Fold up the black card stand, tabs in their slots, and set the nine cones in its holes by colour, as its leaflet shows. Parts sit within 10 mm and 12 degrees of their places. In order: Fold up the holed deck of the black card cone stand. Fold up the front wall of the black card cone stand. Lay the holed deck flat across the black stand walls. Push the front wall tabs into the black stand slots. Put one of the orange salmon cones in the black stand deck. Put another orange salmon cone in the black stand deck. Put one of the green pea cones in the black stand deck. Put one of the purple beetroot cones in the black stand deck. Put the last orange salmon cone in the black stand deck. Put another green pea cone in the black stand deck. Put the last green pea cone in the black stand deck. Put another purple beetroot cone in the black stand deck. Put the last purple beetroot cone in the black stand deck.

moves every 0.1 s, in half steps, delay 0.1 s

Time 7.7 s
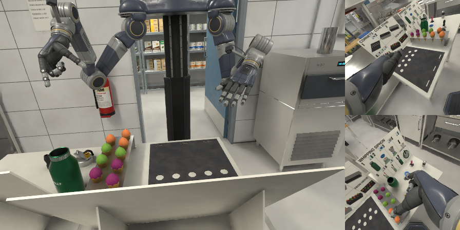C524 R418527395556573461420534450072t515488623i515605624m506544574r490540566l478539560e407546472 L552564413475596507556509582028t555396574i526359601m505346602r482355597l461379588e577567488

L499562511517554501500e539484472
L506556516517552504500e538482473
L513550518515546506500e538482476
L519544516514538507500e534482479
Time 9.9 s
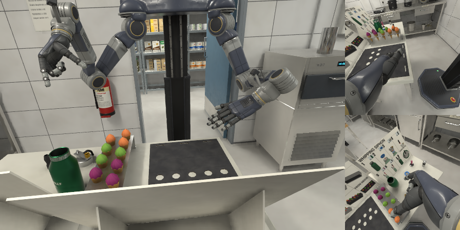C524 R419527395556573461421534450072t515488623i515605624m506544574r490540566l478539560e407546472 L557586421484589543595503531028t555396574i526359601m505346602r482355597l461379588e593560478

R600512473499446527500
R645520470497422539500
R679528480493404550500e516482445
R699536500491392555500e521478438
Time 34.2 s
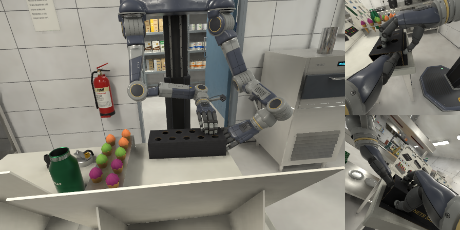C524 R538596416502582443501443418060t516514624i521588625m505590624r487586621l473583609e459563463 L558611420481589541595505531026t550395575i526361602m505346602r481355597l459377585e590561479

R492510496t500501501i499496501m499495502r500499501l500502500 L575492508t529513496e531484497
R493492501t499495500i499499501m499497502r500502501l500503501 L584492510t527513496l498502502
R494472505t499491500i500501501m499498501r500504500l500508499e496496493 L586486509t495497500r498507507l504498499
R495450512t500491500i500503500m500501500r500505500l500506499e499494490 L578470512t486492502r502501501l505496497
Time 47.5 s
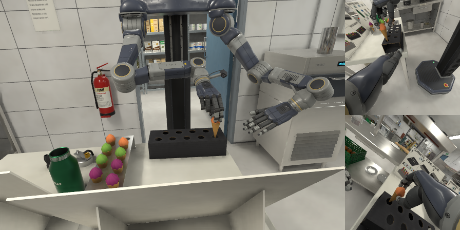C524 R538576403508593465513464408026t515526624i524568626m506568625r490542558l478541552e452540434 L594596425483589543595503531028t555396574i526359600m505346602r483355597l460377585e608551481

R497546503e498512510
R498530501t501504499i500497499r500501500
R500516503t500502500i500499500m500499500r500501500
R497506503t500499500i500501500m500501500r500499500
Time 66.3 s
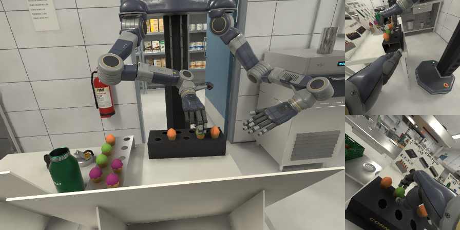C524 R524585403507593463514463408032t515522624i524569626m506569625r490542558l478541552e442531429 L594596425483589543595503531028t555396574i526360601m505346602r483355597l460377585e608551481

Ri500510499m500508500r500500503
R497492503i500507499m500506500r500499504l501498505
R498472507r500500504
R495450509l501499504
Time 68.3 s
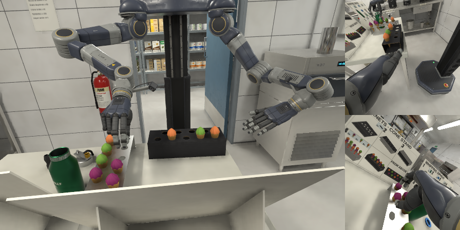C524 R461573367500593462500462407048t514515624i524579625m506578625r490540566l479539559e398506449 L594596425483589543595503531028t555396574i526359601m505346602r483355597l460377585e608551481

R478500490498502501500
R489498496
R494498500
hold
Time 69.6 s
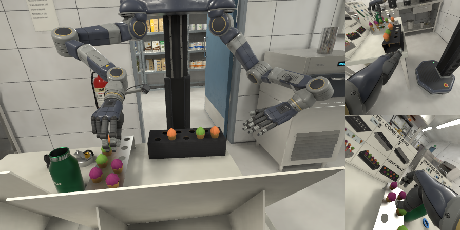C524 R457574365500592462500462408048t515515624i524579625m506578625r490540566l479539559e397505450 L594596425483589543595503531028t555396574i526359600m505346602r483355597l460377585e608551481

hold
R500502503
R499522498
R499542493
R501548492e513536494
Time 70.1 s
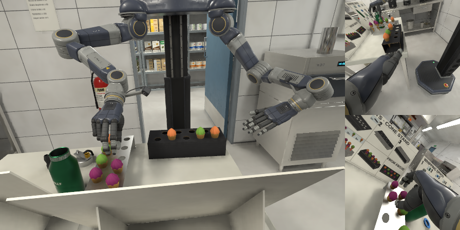C524 R457577364500593462500462407048t515515624i524579625m506578625r490540566l479539559e397507450 L594596426483589543595503531028t555396574i526359600m505346602r483355597l460377585e608551481

R498544491e513530494
R499534493e512526495
R500524497e509522498
R500512500e506510498
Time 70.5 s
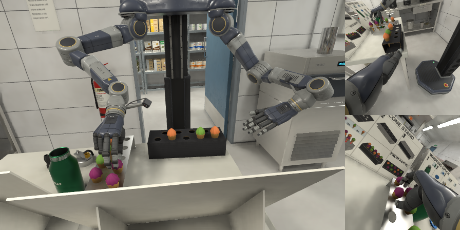C524 R457586362500593462500462407048t515515624i524579625m506578625r490540566l479539559e400514449 L594596425483589543595503531028t555396574i526359600m505346602r483355597l460377585e608551481

hold
R500500503
Rt500504500i500496500m500496500
Rt500512500i500488500m500488500
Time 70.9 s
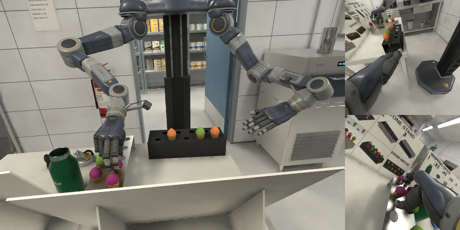C524 R457587362500592462500462408048t515515624i524579625m506578625r490540566l479539559e400515449 L594596425483589543595503531028t555396574i526359600m505346602r483355597l460377585e608551481

Rm500488500
Rt500510500i499490500m500495500
Rt500503500i499500500
Rt501501499i499499499m500497499
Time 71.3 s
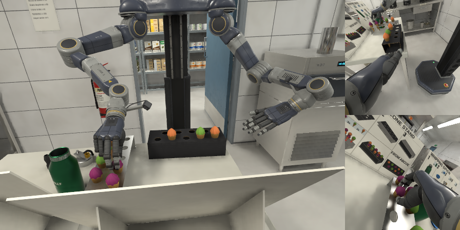C524 R456587361500592462500462408028t514525625i524569626m506568626r490540566l479539559e400515449 L594596425483589543595503531028t555396574i526359600m505346602r483355597l460377585e608551481

Rt501505498i499496499m500494498r500500497l500500498
Rm500495498l501500497
R500496503t501506499m500496499r500500497
R500486503r500500497l501501497
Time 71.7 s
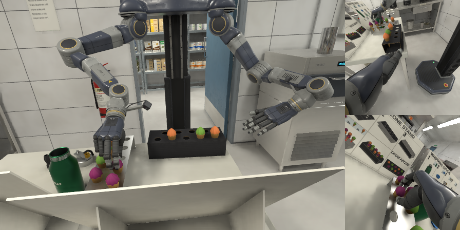C524 R456587361500592462500462408027t515525624i523568625m506567625r490540563l479539557e400515449 L594596425483589543595503531028t555396574i526359600m505346602r483355597l460377585e608551481

R500472503t500506499r500500497
R498448501i500497499r500500497l500500498
R501426502r500501497l500500498e489442493
R512414511e495432488
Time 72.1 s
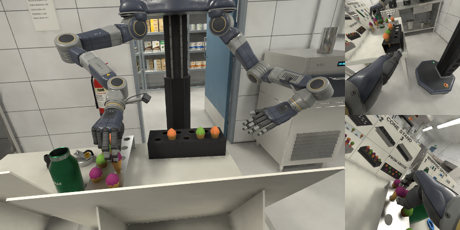C524 R456579362500592462500462408027t515525624i524568625m506567625r490540560l479540554e399511449 L594596425483589543595503531028t555396574i526359600m505346602r483355597l460377585e608551481

R528416524500498500500e498436491
R549440540500496500500r499501499l500501499e505460488
R568468556500494500500e513486481
R578484562500492500500e519506476 Li500500499
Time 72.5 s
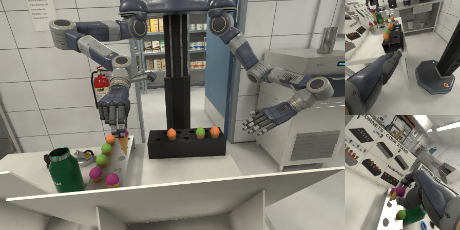C524 R465564368501592462502462408027t515525624i524568625m506567625r490541558l479540553e398498447 L594596426483589543595503531028t555396574i526359600m505346602r483355597l460377585e608551481

R578488562499494498500e530516470
R578490562499494498500e533522467 Li500500499
R578490565500492500500e542518462 Li501496495
R578492565500492500500e549520459
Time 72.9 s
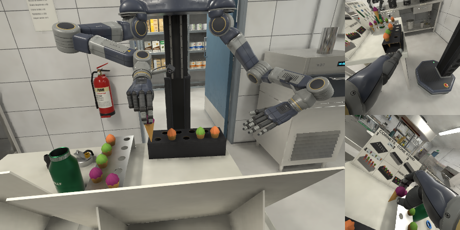C524 R483561382503592461506461408027t515525624i524568625m506567625r490541558l478541553e404501442 L594596425483589543595503531027t555396574i526361603m505346602r483355597l460377585e608551481

R578492562500494500500e558526457
R578490562500494500500e565526456
R577494563500494500500e573524457 Li500497496
R570514559498494501500
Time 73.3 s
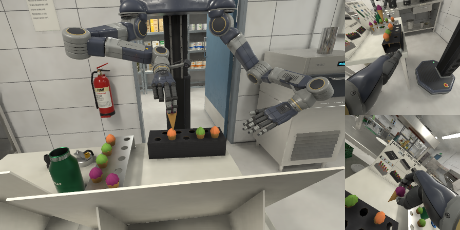C524 R500559395505592461511461409027t515525624i524568625m506567625r490541558l478541553e416506432 L594596425483589543595503531028t555396574i527360601m505346602r483355597l460377585e608551481

R560534549498494501500
R533540530
R509534511
R498524504e500506500
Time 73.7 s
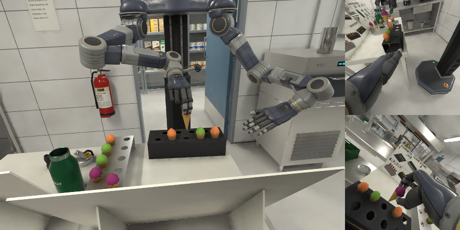C524 R511566404505592461514460409027t515525624i524568625m506567625r490541558l478541553e430514427 L594596425483589543595503531028t555396574i526360601m505346602r483355597l460377585e608551481

R497512503
R498506501
hold
hold
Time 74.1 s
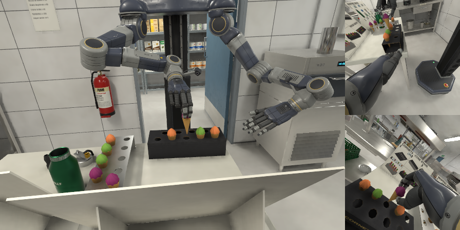C524 R511569403506592461514460409027t515525624i524568625m506567625r490541558l478541553e431516427 L594596425483589543595503531028t555396574i526360601m505346602r483355597l460377585e608551481

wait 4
R497500503
Rt499506499r500501499
hold
R497498503
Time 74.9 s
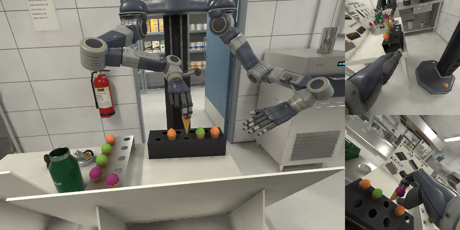C524 R511569403506592461514461409027t514525624i524568625m506567625r490542558l478541553e430516427 L594596425483589543595503531028t555396574i526360601m505346602r483355597l460377585e608551481

hold
R498502501
R498522501501500502500
R497542500504500505500
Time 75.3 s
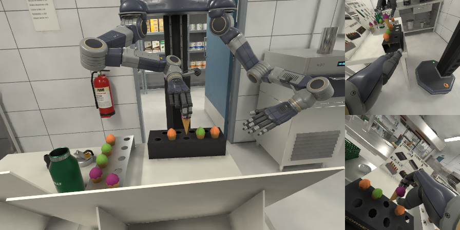C524 R511570403506592461514461409027t514525624i524568625m506567625r490542557l478541552e430516427 L594596425483589543595503531028t555396574i526359601m505346602r483355597l460377585e608551481

R497554500e508520504
R497558503e508520504
R498546504e507520505
R498530504t501505499i500498500m500498499e504514505
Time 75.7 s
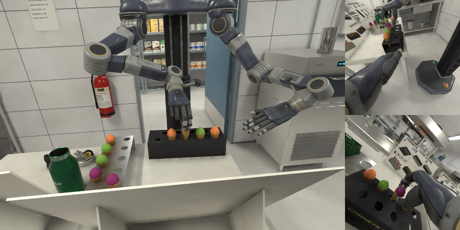C524 R510582403504593463515463408027t514525624i524568625m506567625r490542557l478541552e432520428 L594596425483589543595503531028t555396574i526359601m505346602r483355597l460377585e608551481

R498514501t500502500i500499500m500499500
R498506501t500499500i500501500m500501500
Rt500498500i500502500m500502500
Rt500497500i500504500m500503500
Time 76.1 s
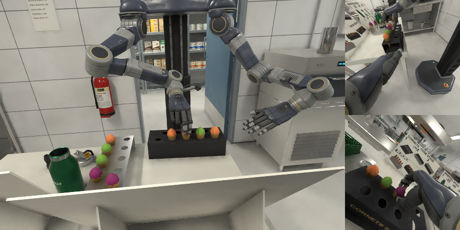C524 R511585403504593463515462409029t514524624i524569625m506568626r490542557l478541552e433522428 L594596425483589543595503531028t555396574i526359601m505346602r483355597l460377585e608551481

Rt500495500i500505500m500504500
Rt501493500i500507500m500510500r500499504l500499502
Rt501494500i500506500m500508500l501498503
R498484504l500499505
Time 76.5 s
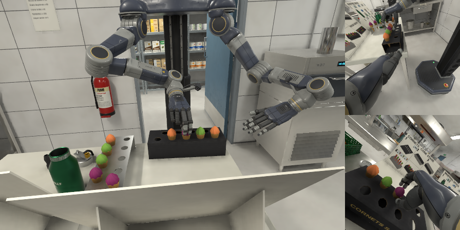C524 R510585403504593463515463408042t514518624i524575625m506575626r490541559l478540553e433522428 L594596425483589543595503531028t555396574i526359601m505346602r483355597l460377585e608551481

R498460507r500500502
R491444511r500500502l500500504e486472493
R478440511500502500500r500500502l501500502e478466495
R454452507500506500500r500500502e457470508
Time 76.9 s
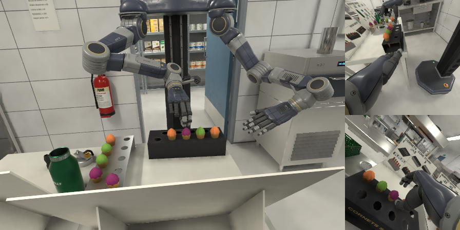C524 R509576405504593463515462409047t515515624i524578625m506578626r490541563l478539558e431519428 L594596425483589543595503531028t555396574i526359601m505346602r483355597l460377585e608551481

R420478502502512499500r500500502l501500501e431472524
R398496497502514499500r500500502e416472540
R390502496502514499500e412468551
R390502496500514500500r500499501e416462555
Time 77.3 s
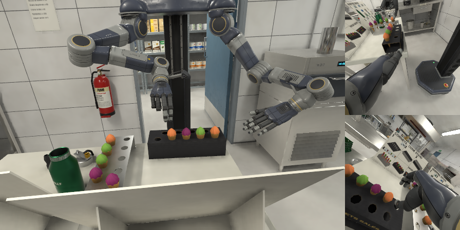C524 R491572405501593463507463407048t515515624i524578625m506578626r490541565l479539560e417513433 L594596425483589543595503531028t555396574i526359601m505346602r483355597l460377585e608551481

R392504496500516500500r500499501e423458557
R394504495502516499500e429456565
R394502495502514499500e439452570
R392502496500514500500e444452573
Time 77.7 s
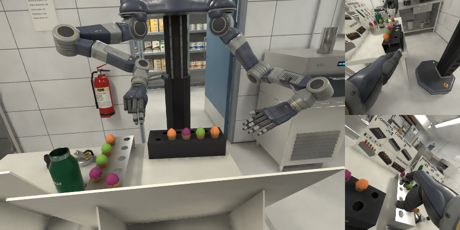C524 R467573403498593464495464407048t515515624i524578625m506578626r490540566l479539560e400504446 L594596425483589543595503531028t555396574i526359600m505346602r483355597l460377585e608551481

R392502496500516500500e454460575
R409502498502514499500e461480578
R436502499500508500500e472492563
R462500498500504500500e487496534
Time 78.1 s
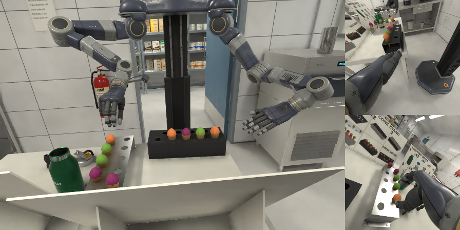C524 R446574403495593465486464408048t515515624i524578625m506578626r490540566l479539560e388495464 L594596426483589543595503531028t555396574i526359600m505346602r483355597l460377585e608551481

R479498500500504500500
R490500501
R496500501
hold
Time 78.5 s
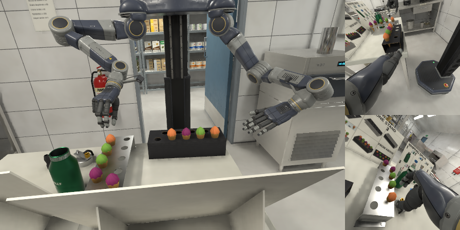C524 R441574402494593465484464408048t515515624i524578625m506578626r490540566l479539560e386495470 L594596425483589543595503531028t555396574i527359600m505346602r483355597l460377585e608551481

hold
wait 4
R501500502
hold
hold
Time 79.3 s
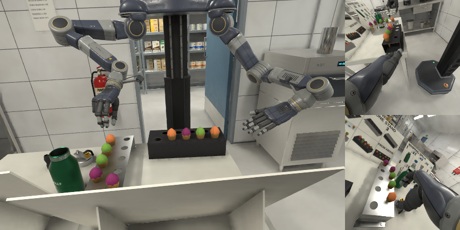C524 R441574402494593465484464408048t515515624i524578625m506578626r490540566l479539560e386495469 L594596425483589543595503531028t555396574i527359600m505346602r483355597l460377585e608551481

hold
R500520500e499534508
R499542496e497558515
R498548494e504556507
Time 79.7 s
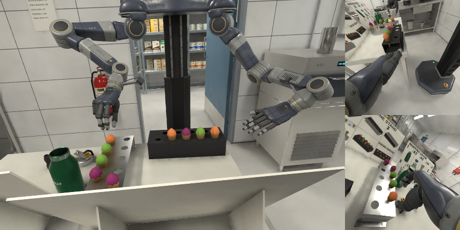C524 R441576402494593465484464408048t515515624i524578625m506578626r490540566l479539560e386497470 L594596425483589543595503531028t555396574i527359600m505346602r483355597l460377585e608551481

R496544493
R499534493
R502524496e504532507
R500512500
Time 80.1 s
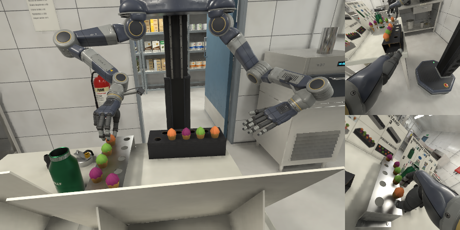C524 R441586400494593465484464408048t515515624i524578625m506578626r490540566l479539560e387507471 L594596425483589543595503531028t555396574i527359600m505346602r483355597l460377585e608551481

hold
R500500503
Rt500504500i500496500m500495500 Li500500499
Rt500512500i500488500m500488500
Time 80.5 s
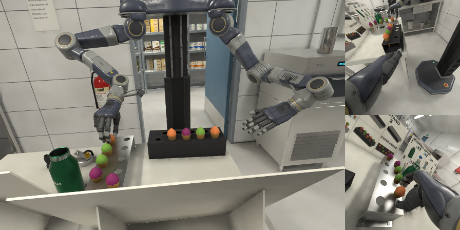C524 R441587400494593465484464408047t515515624i524578625m506578626r490540566l479539560e387510473 L594596426483589543595503531028t555396574i527359600m505346602r483355597l460377585e608551481

Ri500488500m500488500 Li500500499
Rt500510500i500495500m500494500 Li500496495
Rt500503500i499500500m500500499
Rt501501499i499497499m500497498
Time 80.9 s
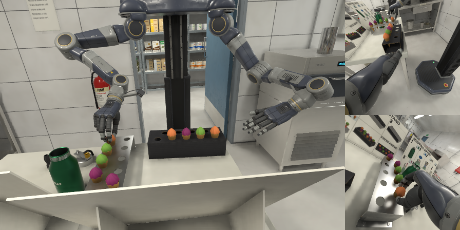C524 R441587399494593465484464408028t514526625i524569626m506568626r490540566l479539560e387510473 L594596425483589543595503531028t555396574i526361602m505346602r483355597l460377585e608551481

Rt501505498i499494499m500494498r500500497l500500498
Rl500500497
R500498503m500496499r500500497
R500486503t500506499r500500497l501500497
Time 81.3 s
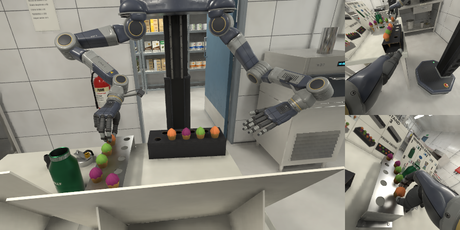C524 R441587399494593465484464408027t515525624i524568625m506567625r490540564l479539558e387510473 L594596425483589543595503531028t555396574i526360601m505346602r483355597l460377585e608551481

R500472503r500500497
R500448503r500500497l501501498 L500498503
R503428503i500497499r500501497l500500498e492442496
R521422506500496500500e500440484
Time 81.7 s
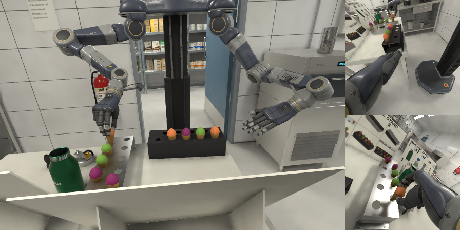C524 R441579400494593465484464408027t515525624i524567625m506567625r490540560l479540555e386506473 L594596426483589543595503531028t555396574i526360601m505346602r483355597l460377585e608551481

R544428512500492500500m500497500l500501498e506458476
R568454519500490500500e513492460
R586480524498488501500r500501499e525526440
R596494527498486501500e536546428
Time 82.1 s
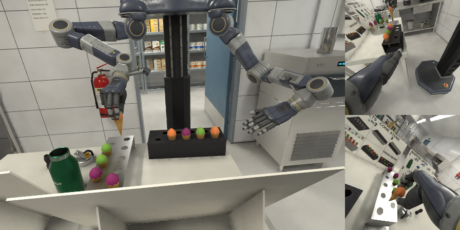C524 R453566402496593464490464407027t515525624i524567625m507567626r490541558l479541553e387497468 L594596426483589543595503531028t555396574i526360601m505346602r483355597l460377585e608551481

R597500528500484500500e544552429
R596500527499486498500e552552428
R596498527497486500500e562552427
R596500527498486501500e570554431
